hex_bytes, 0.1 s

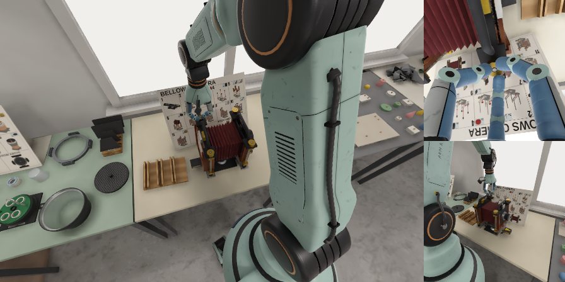R -46 508 471, 0 100 1, -89 -1 46, 13, tips 0 -13 144, 18 0 145, -7 12 145. Base. Camera 771, 0 83 56, 100 0 0

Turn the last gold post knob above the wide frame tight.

8077FF80C8017FC85EE58800800800800800800800800800800800800
